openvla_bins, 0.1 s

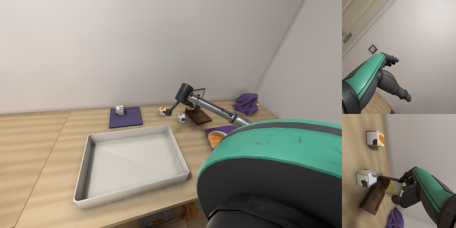R 100 -57 727, 57 36 74, -49 -57 66, 22, tips 15 21 124, 16 71 125, 7 45 63, -10 42 56, -22 42 51. L -496 -133 0, 44 -52 73, 86 48 -17, 96, tips 15 12 123, 21 -106 124, 4 -106 125, -13 -107 122, -28 -104 102. Base. Head -48 31. Camera 1287, 11 -80 -59

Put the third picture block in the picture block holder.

144 126 137 129 130 124 18 128 128 128 128 128 128 128 128 128 128 129 127 128 128 128 128 128 128 128 128 128 255 128 128 128 128 128 128 128 128 128 128 128 128 128 128 128 128 128 128 128 128
